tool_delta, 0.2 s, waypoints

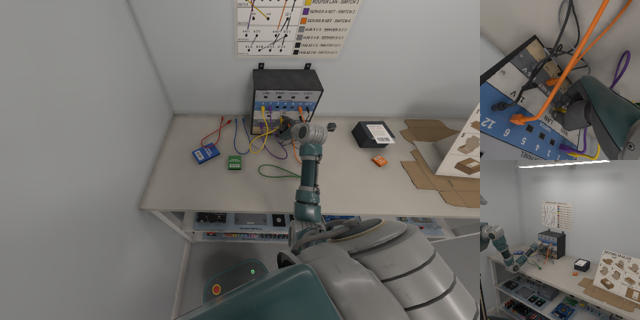R 191 509 574, -29 1 96, 0 100 -1, 0, tips 16 38 124, 16 56 125, 7 44 70, -10 40 63, -21 40 56. Base. Camera 633, 0 82 58, 100 0 0

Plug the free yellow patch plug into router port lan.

R501501502500500500501t505542474i509460473m500500498r500500498l501501498 B500500500
